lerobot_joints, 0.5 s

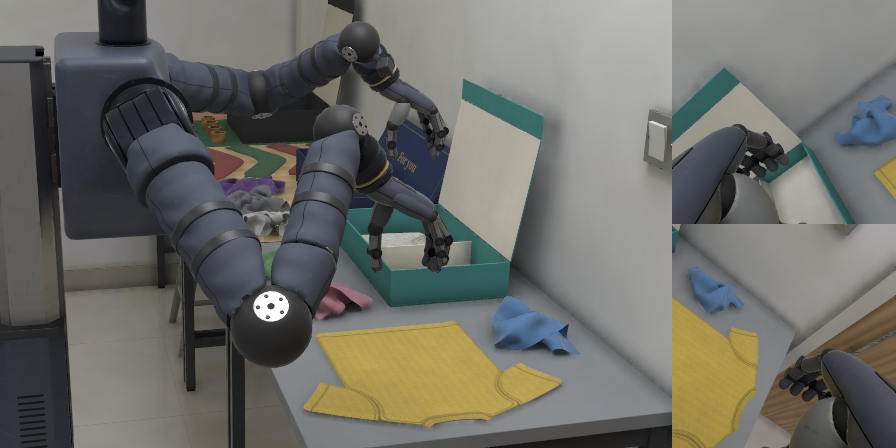R joints 27 54 -15 142 49 -103 47, 416 -253 1054, -1 0 -100, 100 3 -1, 62, tips 15 9 124, 21 85 126, 4 87 125, -12 87 122, -27 89 109. L joints 72 38 -55 110 50 -97 55, 567 151 1109, 0 0 -100, -100 2 0, 62, tips 15 -9 124, 21 -85 126, 4 -86 125, -12 -87 122, -27 -89 109. Torso joints 742. Base. Camera -38 -1567 1556, 25 92 -31, 97 -25 2
{"right_j1.pos": 27.1, "right_j2.pos": 53.8, "right_j3.pos": -14.6, "right_j4.pos": 141.8, "right_j5.pos": 49.1, "right_j6.pos": -102.9, "right_j7.pos": 47.2, "right_grip.pos": 64, "right_thumb_x.pos": 15.1, "right_thumb_y.pos": 8.6, "right_thumb_z.pos": 124.4, "right_index_x.pos": 21.0, "right_index_y.pos": 84.5, "right_index_z.pos": 125.6, "right_middle_x.pos": 4.0, "right_middle_y.pos": 86.6, "right_middle_z.pos": 125.4, "right_ring_x.pos": -12.5, "right_ring_y.pos": 86.5, "right_ring_z.pos": 121.7, "right_little_x.pos": -27.5, "right_little_y.pos": 89.2, "right_little_z.pos": 109.1, "left_j1.pos": 71.9, "left_j2.pos": 38.0, "left_j3.pos": -55.5, "left_j4.pos": 109.8, "left_j5.pos": 50.1, "left_j6.pos": -96.9, "left_j7.pos": 54.8, "left_grip.pos": 64, "left_thumb_x.pos": 15.3, "left_thumb_y.pos": -8.7, "left_thumb_z.pos": 124.4, "left_index_x.pos": 20.9, "left_index_y.pos": -84.6, "left_index_z.pos": 125.6, "left_middle_x.pos": 4.1, "left_middle_y.pos": -86.5, "left_middle_z.pos": 125.3, "left_ring_x.pos": -12.4, "left_ring_y.pos": -86.7, "left_ring_z.pos": 121.6, "left_little_x.pos": -27.4, "left_little_y.pos": -89.3, "left_little_z.pos": 109.0, "t1.pos": 742.2, "forward.pos": 0.0, "left.pos": 0.0, "turn_left.pos": 0.0}

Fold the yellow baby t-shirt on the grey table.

{"right_j1.pos": 18.1, "right_j2.pos": 53.3, "right_j3.pos": -20.0, "right_j4.pos": 140.2, "right_j5.pos": 38.8, "right_j6.pos": -92.4, "right_j7.pos": 45.6, "right_grip.pos": 39, "right_thumb_x.pos": 15.0, "right_thumb_y.pos": 18.6, "right_thumb_z.pos": 124.5, "right_index_x.pos": 21.0, "right_index_y.pos": 71.5, "right_index_z.pos": 125.7, "right_middle_x.pos": 4.1, "right_middle_y.pos": 72.1, "right_middle_z.pos": 125.4, "right_ring_x.pos": -12.5, "right_ring_y.pos": 72.9, "right_ring_z.pos": 121.8, "right_little_x.pos": -27.5, "right_little_y.pos": 74.1, "right_little_z.pos": 109.1, "left_j1.pos": 63.5, "left_j2.pos": 38.1, "left_j3.pos": -59.9, "left_j4.pos": 119.7, "left_j5.pos": 43.0, "left_j6.pos": -95.6, "left_j7.pos": 62.0, "left_grip.pos": 33, "left_thumb_x.pos": 16.2, "left_thumb_y.pos": -29.7, "left_thumb_z.pos": 122.5, "left_index_x.pos": 20.9, "left_index_y.pos": -67.9, "left_index_z.pos": 124.7, "left_middle_x.pos": 4.1, "left_middle_y.pos": -71.8, "left_middle_z.pos": 124.4, "left_ring_x.pos": -12.4, "left_ring_y.pos": -70.1, "left_ring_z.pos": 121.7, "left_little_x.pos": -27.5, "left_little_y.pos": -72.1, "left_little_z.pos": 109.1, "t1.pos": 742.6, "forward.pos": 0.0, "left.pos": 0.0, "turn_left.pos": 0.0}
